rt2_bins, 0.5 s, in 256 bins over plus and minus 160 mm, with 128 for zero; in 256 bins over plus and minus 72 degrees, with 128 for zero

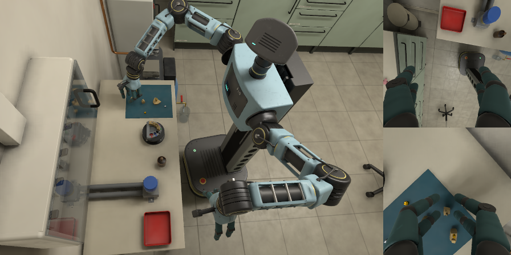R 545 -215 47, 24 19 -95, 63 -78 0, 25, tips 19 -20 131, 19 21 131, -19 20 131, -19 -21 131. L 342 455 339, 0 0 -100, 0 -100 0, 112, tips 19 66 131, 19 -66 131, -19 -66 131, -19 66 131. Base. Camera 536 536 1133, -21 -42 -88, -96 24 12

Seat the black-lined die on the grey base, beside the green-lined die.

0 127 128 118 128 128 128 197 128 128 128 128 128 128 128 128 128 128 128 128 128 128 128 128 128 128 0 128 128 128 128 128 128 128 128 128 128 128 128 128 128 128
